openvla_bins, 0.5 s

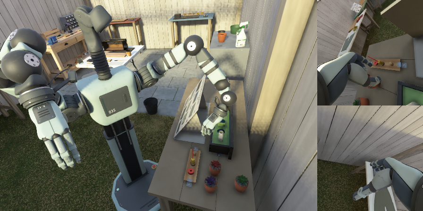R -206 97 412, 12 79 60, 53 46 -71, 81, tips 13 -10 103, 18 89 104, 3 90 105, -11 90 102. L 251 137 877, 12 79 61, 86 -39 34, 23, tips 13 -15 104, 12 -65 105, 5 -37 62, -9 -34 55. Base. Camera 1693, -12 -79 -60

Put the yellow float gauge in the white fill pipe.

127 128 128 128 128 128 255 128 128 128 128 128 128 128 128 128 128 128 128 65 158 94 129 138 135 28 128 123 127 128 136 127 128 128 128 128 128 128 128 128 128
